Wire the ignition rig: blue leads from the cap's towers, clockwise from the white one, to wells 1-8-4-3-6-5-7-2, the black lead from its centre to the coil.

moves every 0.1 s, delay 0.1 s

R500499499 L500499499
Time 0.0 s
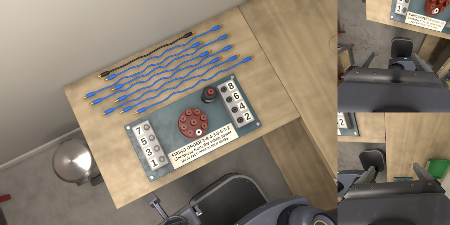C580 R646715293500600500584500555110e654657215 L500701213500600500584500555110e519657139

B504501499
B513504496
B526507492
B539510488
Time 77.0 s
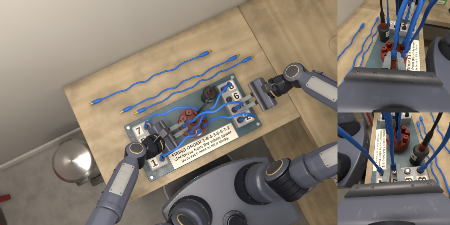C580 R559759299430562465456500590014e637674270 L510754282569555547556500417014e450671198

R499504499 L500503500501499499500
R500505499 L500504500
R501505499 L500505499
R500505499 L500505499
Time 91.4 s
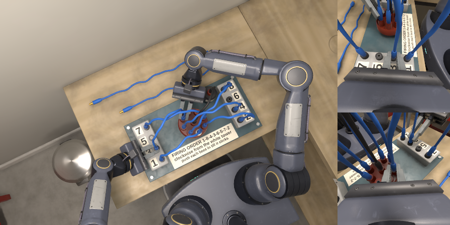C580 R509760290484560421402500520014e593710315 L485764263571562534544500410014e449671188

hold
hold
hold
R501500499
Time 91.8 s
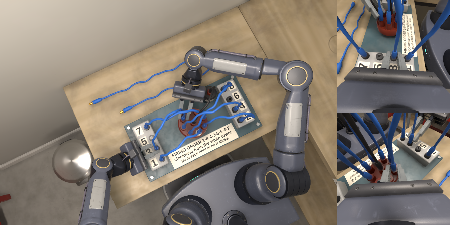C580 R509759290484560421402500520019e593710315 L484764263571562534544500410019e449671188

R501499501501500500500 L500499498
R500497511503501500500 L493496495500500502500
R498496522505502499500 L485493492499501505500
R495500531509504498500 L481496492496501508500
R492507535514506497500 L481502495494501511500
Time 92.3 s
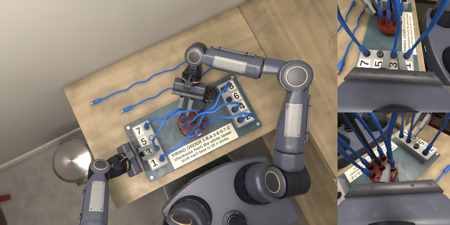C580 R509758296483564425402500522019e591708315 L480762261568565533543501410019e453668187

R495510536516508496500 L482506500493502514500
R500510532516509495500e499490496 L484506505494502515500
R507508530516509494500 L485505511494501515500
R512505529516509494500 L486503515494500514500
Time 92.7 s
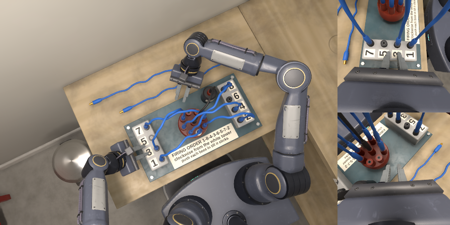C580 R507762309480578441405500532019e590705313 L473764261556578526541500409019e455667188

R517504528516510494500 L485502518494500514500
R521503526515510493500 L485501520494500514500
R523502525515510492500 L485500521493500515500
R524501525515509492500 L485500522493500515500
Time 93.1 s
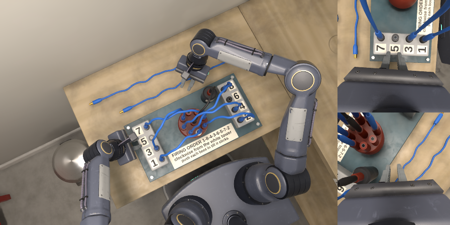C580 R513764322481591463411500545019e594697310 L466765269539590518541500409019e455667195

R525502524514509492500 L485501522494500515500
R526503522514509491500 L486502521494500514500
R526503521514510490500 L487502521494500514500
R525503520513509490500 L487502519494500514500
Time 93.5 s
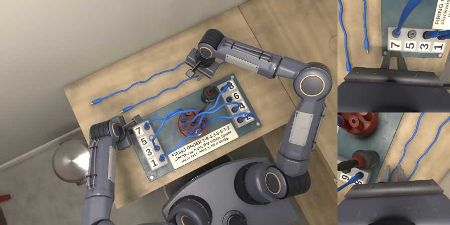C580 R523765332490598485418500557019e597689305 L460766278519598508540500409019e455668206

R525504519513509490500 L488503518494500515500
R525505518513509489500 L489503517494500515500
R526504517513509488500e495494496 L490503516494499515500
R525504516512509488500 L492503514494499514500
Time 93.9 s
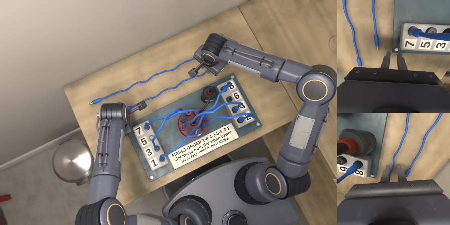C580 R535768342506600507427500569019e596683301 L454767287495600498541500409019e458671221

R525503514511509488500 L494502514494500514500
R525501513511509488500 L496501513494500515500
R526499513511509487500 L498500513494499515500
R526499513510509486500 L500499512494499515500
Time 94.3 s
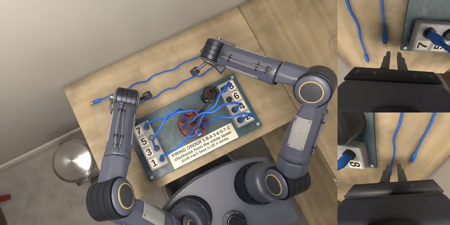C580 R545769348523595519436500577019e593682300 L451768293477597490541500409019e462673230

R526499512509509486500 L501499511494499515500
R526499511509509486500 L502500511493499515500
R526501510509509486500 L503502511493499514500
R524505509508508487500 L504506510494499513500
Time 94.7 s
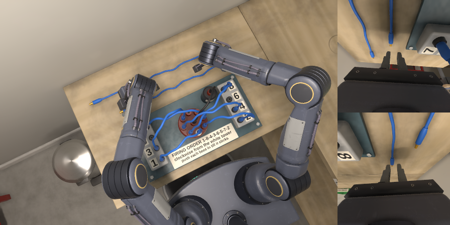C580 R556769353545585528447500585019e588682300 L452768298457588480543500410019e470677242

R518511507505506491500 L503512506496500510500
R511514504503503494500 L502515503497500506500
R505510501502501497500 L501510501
hold
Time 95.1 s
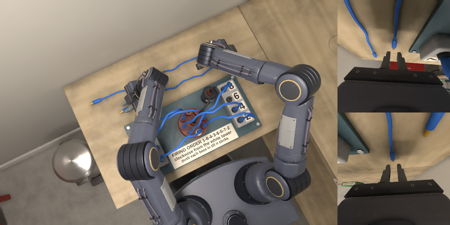C580 R564773357559575530455500589019e583685302 L453773302445579474543500410019e477684251

hold
L500499498
hold
hold
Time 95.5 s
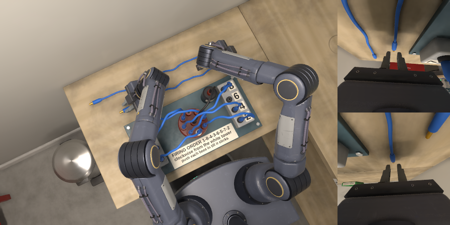C580 R564774357559575530455500589019e583686302 L453774302445579473544500410019e477684252

hold
hold
hold
R500499498
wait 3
R500502499500501500500 L499504499500499501500
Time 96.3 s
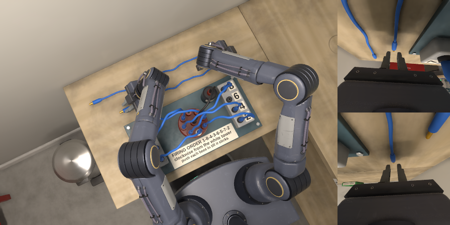C580 R564774357559575530455500589019e583686302 L453774302445579473544500410019e477684252

R500506498 L498509499
R500511498 L498512499
R500513499500500499500e498511507 L499513498
R500512499 L500512498
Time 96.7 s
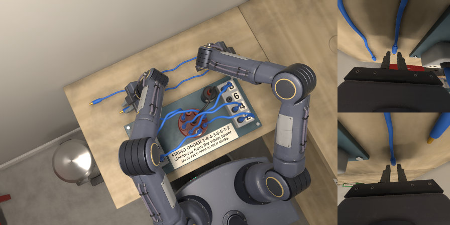C580 R564778356560574529456500590019e582689304 L452779302444579473544500410019e477687254

R500509499 L500509499
R500504499 L500504499
hold
hold
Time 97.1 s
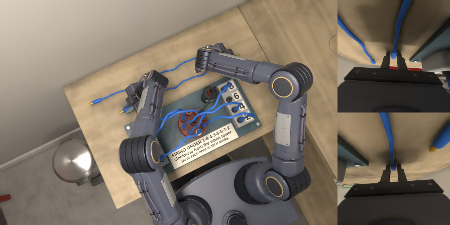C580 R564781356560574529456500590019e581690305 L452781302444579473544500410019e477688255

R500499499500500500481 L500500499500500500481
hold
hold
hold
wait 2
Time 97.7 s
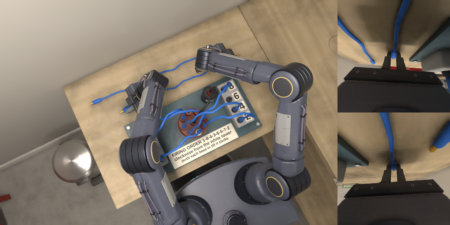C580 R564781356560574529456501590014e581690305 L452781302444578472544500410014e477688255

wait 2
R499490498499500504500 L500491499502500496500
R498480497496499509500 L499481497504499492500
R494471494494497513500 L498474490506497489500
R490469492492495514500 L496474484507495488500
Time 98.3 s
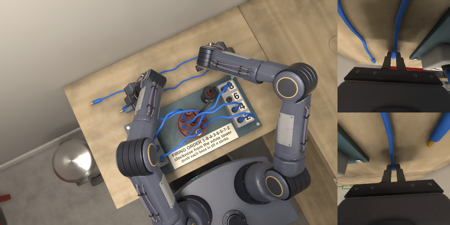C580 R563776356554580527455500589014e588685302 L452776301451583475545500411014e473682248

R486473490492493515500 L495479480508492487500
R483478488491492515500 L494485479507491488500
R481484486491491514500 L495490481507491488500
R481488486490491514500 L497492484508492488500
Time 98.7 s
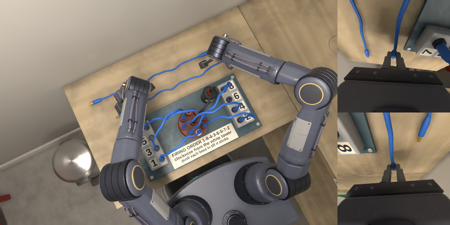C580 R557765352533592521446500584014e597679297 L450768293469593480555501416014e465675235

R481491485489491514500 L499493487509493488500
R482492485489491514500 L501493489509494488500
R481494485490491513500 L502494491509495488500
R481495484489490513500 L503494493510496488500
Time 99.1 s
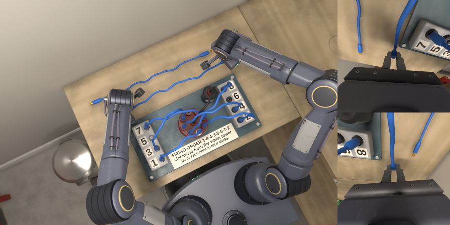C580 R550762346514598511436501577014e601678296 L449766289485598489562501422014e461672226

R481496483489490512500 L504495494510497488500
R480498483488490511500 L505495493510497488500
R478500482488489510500e502516514 L506496492510499489500
R477501481488488510500 L507496492510500489500
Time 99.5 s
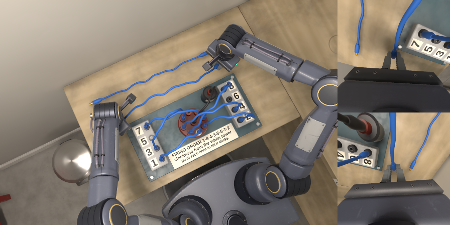C580 R541760340496600495425500566014e605681298 L451764286503600503566500425014e458669215

R477501480488487509500 L508496491510501489500
R475501480488487508500 L508497490510502488500
R474503479489486506500 L509497489509503489500
R474503479489485506500 L509497489509503489500
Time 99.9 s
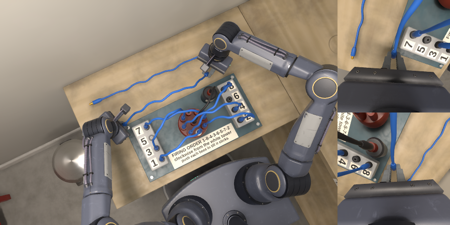C580 R529761331485595473413500549014e602690305 L454763282521596519565501424014e455668203

R475502478489485505500 L510497489509504489500
R476501477489485504500 L512497489508505489500
R478501476489485503500 L513496489508505489500
R481499476489485503500 L514496489508506489500
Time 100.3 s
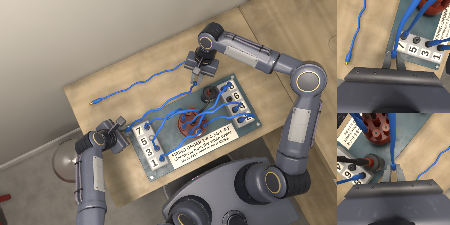C580 R519762322487588455404500528014e592698311 L459762278537588529560500420014e453668196

R484496475489485503500 L516495490508506489500
R489493475489485502500 L518493491507506489500
R497487472489484501500 L522490492507506489500e493506491
R505482471489484500500 L524489494506507489500
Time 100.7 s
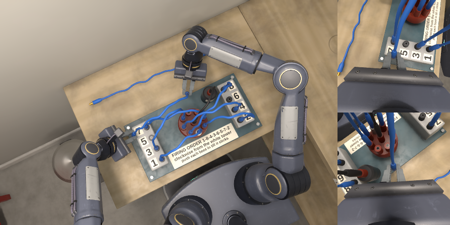C580 R512760311497579439400500506014e584704313 L465759274554577534553500415014e451669191

R516478469489485499500 L529489495506507489500
R524479470490486499500 L531492498506506489500
R523490478493490499500 L524502499504504492500
R516503487495494499500 L515511500502502496500
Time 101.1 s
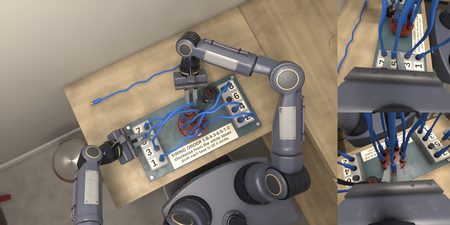C580 R519752299511569429401500484014e586703312 L477756273568564535545500411014e448672190

R508506494 L507509500
hold
L501500499500500500500
hold
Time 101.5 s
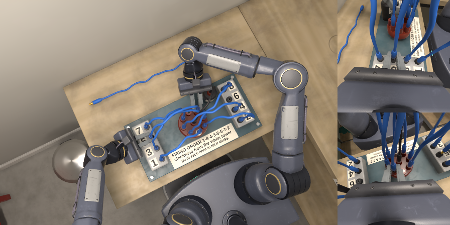C580 R522754296515567427402500481014e587704313 L480759273570562535544500410014e446674191

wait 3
R501500499
hold
R502501499
R503503499 L500500499501501499500
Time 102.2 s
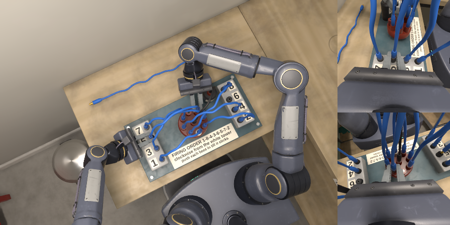C580 R522754296514567427402500481014e587703313 L480759273570562535544500410014e446674191

R503505499 L501502499
R501505499 L501505500
R501505499e500507503 L501506500
R501505499 L501505499
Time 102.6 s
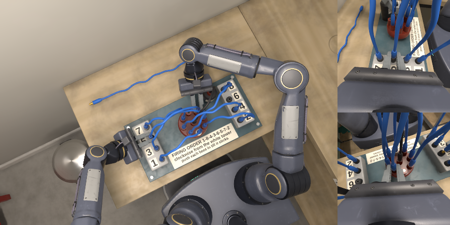C580 R523756296514567427402500481014e587705313 L480761273571561535543500410014e444675192

L501504499
hold
R501502499
hold
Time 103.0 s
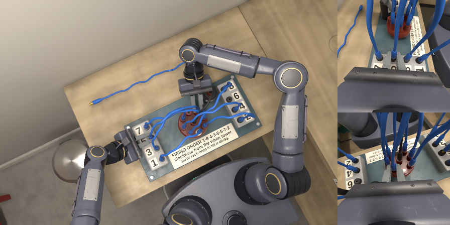C580 R523757296514567427402500481014e587706314 L480762273571561535543500410014e444676192

R501503499 L501502500
R501507499 L501506500
R501512499 L501510500
R501514499 L501513500
R501516499 L501515500
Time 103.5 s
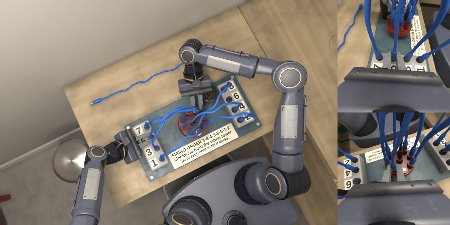C580 R523759296515566427402500481014e587707314 L480764273572561535543500410014e442677193

R501516499 L501514500
R501511499 L501510500
R501508499 L501507500
R501504499 L501503500
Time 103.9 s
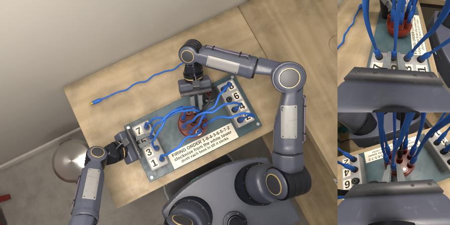C580 R523760296514566426402500481014e587708315 L480764273572560535543500410014e441678193

R501501499 L501500500
R501499499 L501498500
R501498499 L501497500
L500497500500499501500
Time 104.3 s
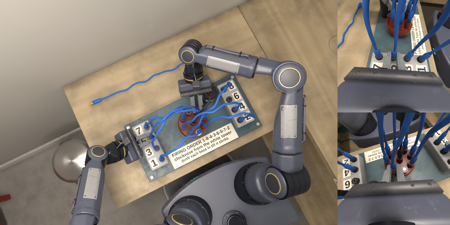C580 R523760296514567427402500481014e587707314 L480764273571561534543500410014e443677193

hold
hold
R501498499500500501510 L500497499501500500510
R501498499500500501505 L500497499501500500505
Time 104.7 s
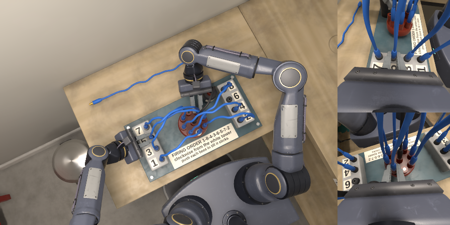C580 R523760296514567427402500481014e587707314 L480764273571562534544500410014e443677193

hold
hold
L500498499
R501501500
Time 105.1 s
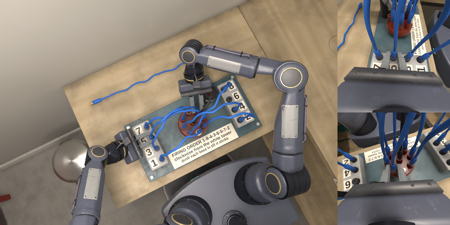C580 R523759296514567427402499481019e588706314 L480763273571562535544500410019e443677193

R498499505501501500500 L496498498499500501500
R493496514502502500500 L488495494499500502500
R486499521505505501500 L481496493498501505500
R480507525510509501500 L478502496496501509500
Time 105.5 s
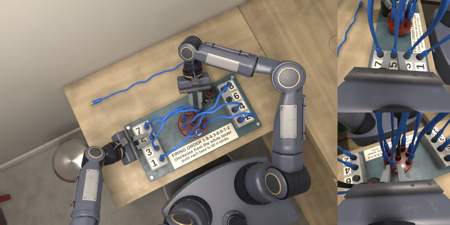C580 R520758300512569428401500483019e586707314 L476762271569564534544500410019e444676192

R482512526513511501500 L479506501494502512500
R489511524514512501500 L481507506494501513500
R496508524514513501500 L481505510494501514500
R502505525515513500500 L482503512494501514500
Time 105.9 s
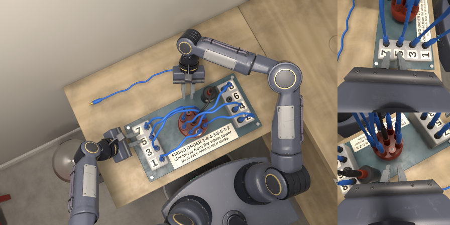C580 R514763311501581441400500499019e583705313 L467765273558577527542500409019e446674194

R506502525515513499500 L482502514494501514500
R509500524514512499500 L482501516494500513500
R511499523514512498500 L482500517494500513500
R512499523514512497500 L482499517494500514500
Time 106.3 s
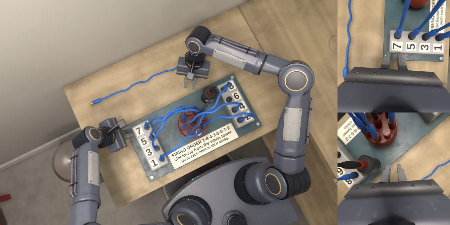C580 R516764322493591460402500518019e589699311 L458766279542589519541500409019e448673201

R512499522514512497500 L482500516494500514500
R512500521514513496500 L482500516495500514500
R511500520513513495500 L483501515495500513500
R510501518513512495500 L483502515494500514500
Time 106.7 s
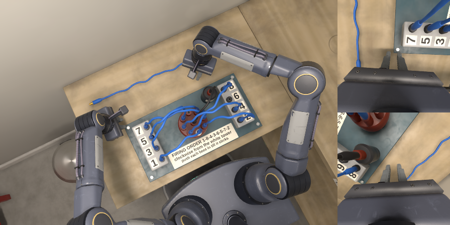C580 R521764332492598481407500536019e593692307 L450766286523597511541500409019e450673210

R510502517513512494500 L483503514494500514500
R509503517513512493500 L483502514494500514500
R508502516512512493500 L483502512494500514500
R508503515511512493500 L484503512494501514500
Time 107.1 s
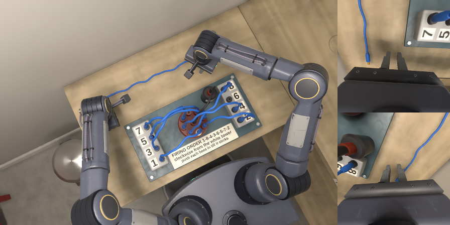C580 R525765340501600502416500554019e591686303 L442767293501600500540500409019e453676223

R508503515512513492500e487499498 L485502512494501514500
R507502515511512491500 L485502512495500514500
R507502515511513490500 L485501512495500514500
R508501515510513490500 L485500511494500514500
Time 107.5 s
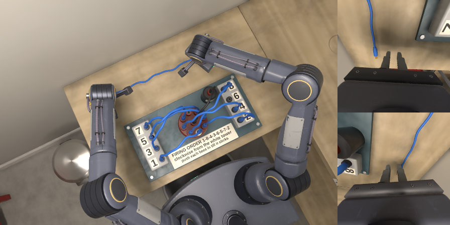C580 R528767347516597517428500569019e585685302 L435768299481598492540500408019e457679233

R508501514510512490500 L485499511494500514500
R508500514509512489500 L486498512494500514500
R507501515509512489500 L486498512495500513500
R508502515508512489500 L486499512495500513500
